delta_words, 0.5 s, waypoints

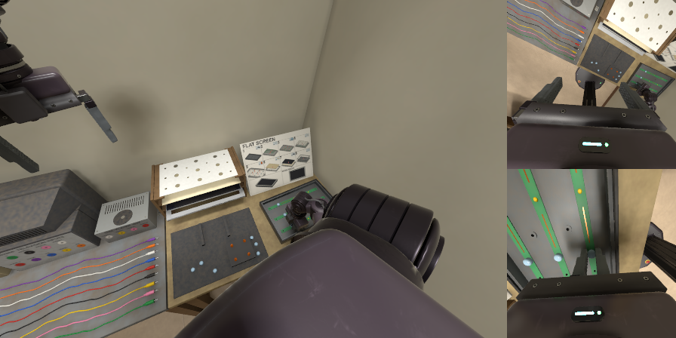R 190 784 356, 0 100 0, 35 0 -93, 15. L -330 202 238, 0 100 0, 73 0 68, 110. Base. Head -43 47. Camera 806, 0 73 68, 100 0 0

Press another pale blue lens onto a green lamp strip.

R left 2 down 14 near 2 tipaway 0 close 14 L left 2 near 2 tipaway 0 B500500500 E500500
